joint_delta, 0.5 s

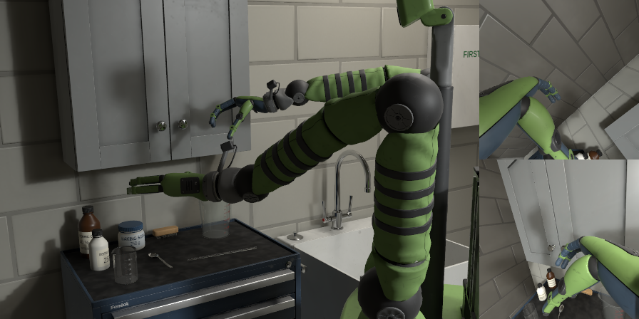R joints -12 -18 -7 118 -43 12 67, 566 -283 438, 59 48 -65, 79 -51 34, 74, tips 15 -5 147, 23 84 144, 6 85 144. L joints 4 -9 21 139 29 -35 38, 575 149 367, 74 -62 -25, -66 -75 -10, 112, tips 15 22 142, 23 -104 144, 6 -105 144. Torso joints 521. Camera 44 1254 664, 29 -94 -20, -96 -29 -3

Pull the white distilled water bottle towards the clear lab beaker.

R638680735463051655895502t500498496i500502500m500500500 L422742585493640189454499t500500501i500500500m500499500
